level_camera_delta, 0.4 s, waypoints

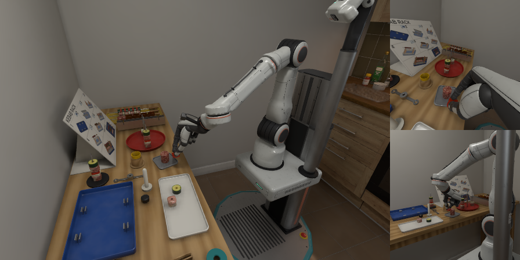R -82 537 780, -41 90 -13, -32 -1 95, 0, tips 21 54 176, 23 82 178, 9 63 93, -14 60 83, -30 58 75. Base. Camera 1481, 0 48 87, 100 0 0

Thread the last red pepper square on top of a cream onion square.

R452472582501500501501t501509497i501490497m500500497r500501497l500501498 B500500500
